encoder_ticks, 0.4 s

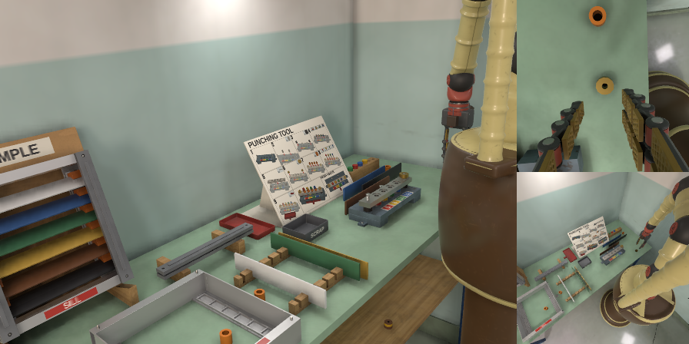R joints 33 26 44 88 2 23 -141, 467 -277 940, -1 1 -100, -96 -29 0, 46. Torso joints 416. Base. Camera -640 997 1483, 86 -40 -33, -44 -89 -7
2421,2345,2544,3052,2065,2305,440,46,416,0,0,2048

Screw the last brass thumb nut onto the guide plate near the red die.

2420,2374,2554,3034,2048,2280,417,46,416,0,0,2048
